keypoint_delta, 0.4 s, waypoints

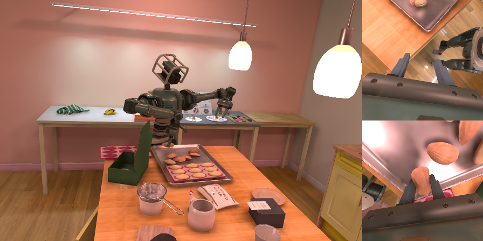R -29 659 1689, -20 98 0, 1 0 -100, 32. L 332 501 1970, -38 84 -40, -72 0 69, 58. Base. Camera 730, 2 28 96, 100 -8 0

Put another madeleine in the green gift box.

R486386417544509446511489462 B500500500
